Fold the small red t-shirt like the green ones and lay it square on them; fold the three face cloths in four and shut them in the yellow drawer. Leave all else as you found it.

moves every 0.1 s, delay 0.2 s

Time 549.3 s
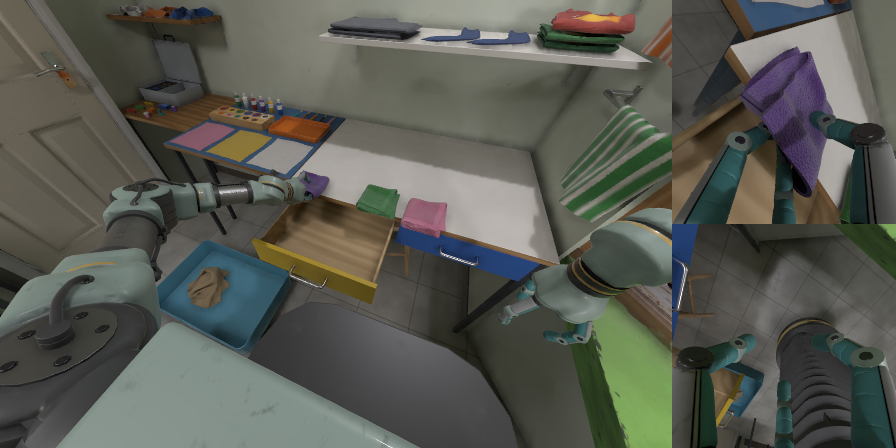C548 R595614292500600500463500407072t500456646i538522647m462522647e640548238 L470639418530561573524421557023t500541647i507496647m493496647e405577329 E522548

Lt500498500i496502498m504502498
Lt500490498i487507492m513507492
Lt500496500i494502498m506502498
Lt500495500i494501499
Lt500496500
Lt500495500
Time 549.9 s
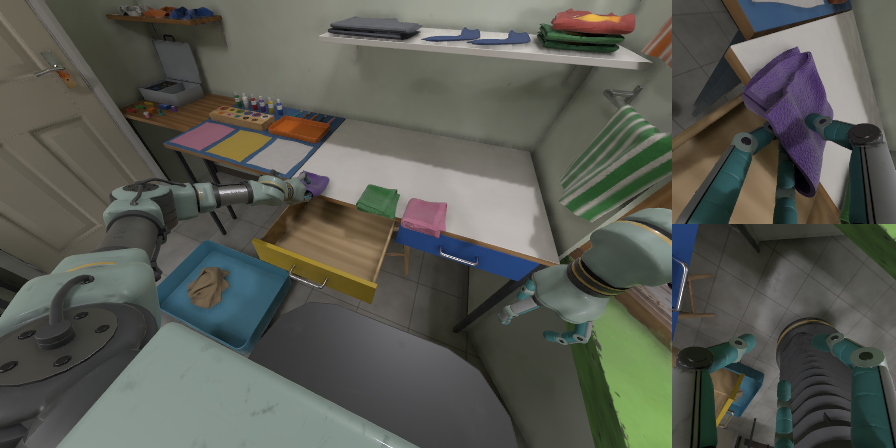C548 R595614292500600500463500407072t500456646i538522647m462522647e640548238 L470639418530561573524421557015t500535646i506501647m495500647e405577329 E522548

Lt500495500
Lt500495500
Lt500495500
Lt500495500
Lt500494500
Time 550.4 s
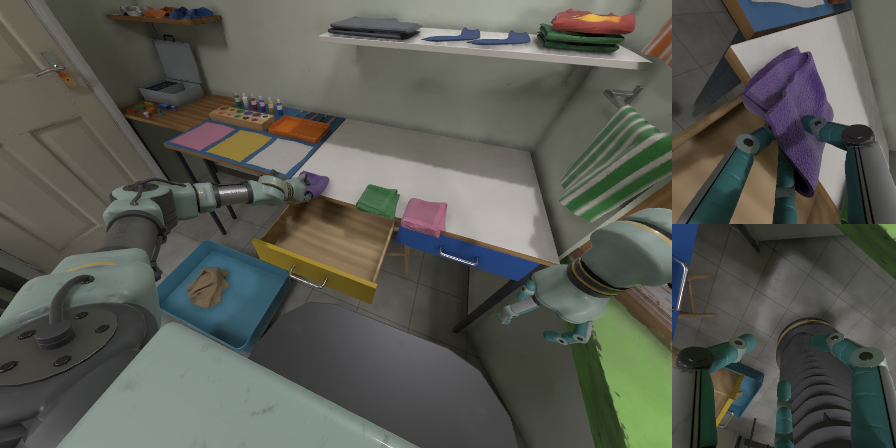C548 R595614292500600500463500407072t500456646i538522647m462522647e640548238 L470639418530561573524421557013t500530647i506499649m494499649e405577329 E522548

Lt500494500
Lt500493499
L500496499t500493499
L500493498t500497499i494503497
L500488497t500490496i484508490m516508490
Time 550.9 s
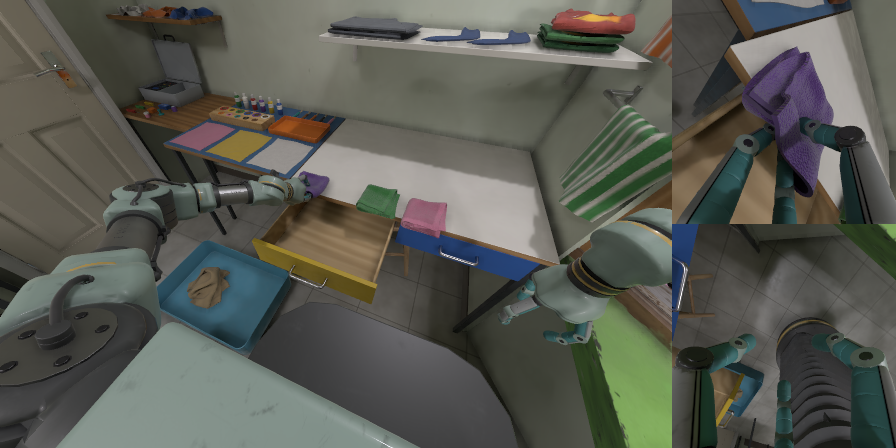C548 R595614292500600500463500407072t500456646i538522647m462522647e640548238 L470639418530561573524421557008t500524647i505498649m494498649e405577329 E522548

L500486496t500482492i475513482m525514482
L500484496t500478489i470516476m530516476
L500484495
L500485494
L500485493
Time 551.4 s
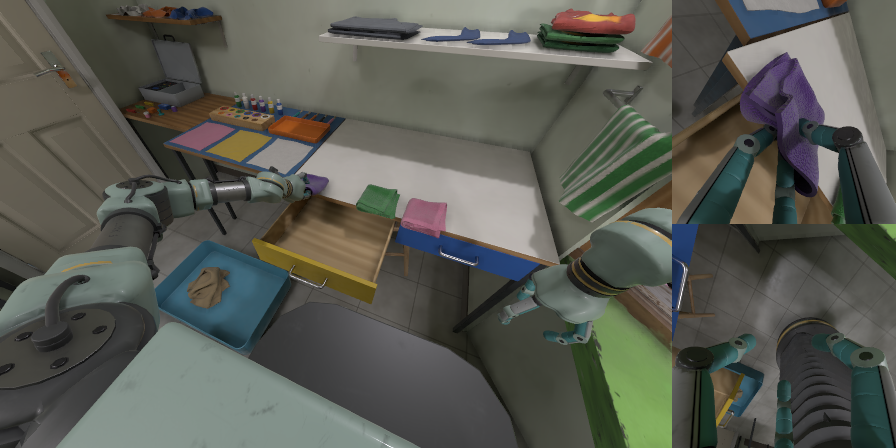C548 R595614292500600500463500407072t500456646i538522647m462522647e640548238 L470635417530561573524421557005t500522647i505499649m495499649e403574329 E522548

L500485492
L500485491
L499487491
L500489492
L500491494
